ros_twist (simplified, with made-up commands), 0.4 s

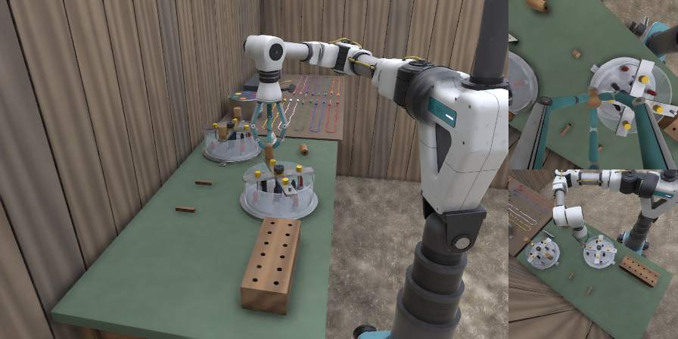R 417 -371 153, 0 0 -100, 9 100 0, 22, tips 0 -15 198, 16 9 199, -16 10 199. Base. Camera 489 738 625, -2 -89 -45, -100 3 -2

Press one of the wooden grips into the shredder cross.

twist: {linear: {x: -0.001, y: -0.001, z: -0.023}, angular: {x: 0.00, y: 0.00, z: 0.00}}
gripper: {position: 0.008}
thumb: {thumb_x: 0.000, thumb_y: -0.002, thumb_z: 0.002}
index: {index_x: 0.000, index_y: 0.000, index_z: 0.000}
middle: {middle_x: 0.000, middle_y: 0.000, middle_z: 0.000}
cmd_vel: {linear: {x: 0.000, y: 0.000}, angular: {z: 0.000}}
